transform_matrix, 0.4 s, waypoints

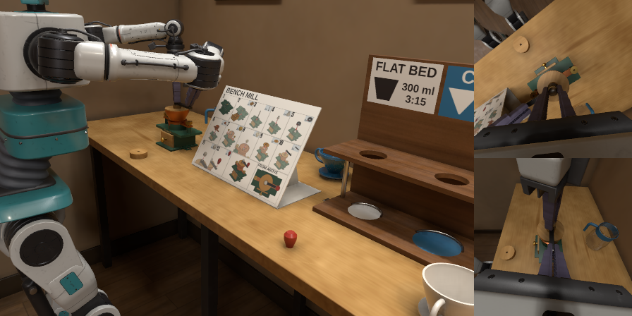R 570 85 192, 10 67 -74, 99 -16 -2, 4. L 570 175 189, 0 0 -100, 42 91 0, 23. Base. Camera -198 -1109 492, 61 72 -34, 77 -64 3
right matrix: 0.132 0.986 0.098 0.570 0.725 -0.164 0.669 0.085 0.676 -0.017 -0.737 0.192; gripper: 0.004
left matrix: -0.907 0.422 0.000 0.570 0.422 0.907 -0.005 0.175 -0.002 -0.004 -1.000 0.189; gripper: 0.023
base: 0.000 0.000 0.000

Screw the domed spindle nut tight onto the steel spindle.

right matrix: 0.131 0.987 0.097 0.569 0.726 -0.162 0.668 0.085 0.675 -0.018 -0.738 0.192; gripper: 0.000
left gripper: 0.038
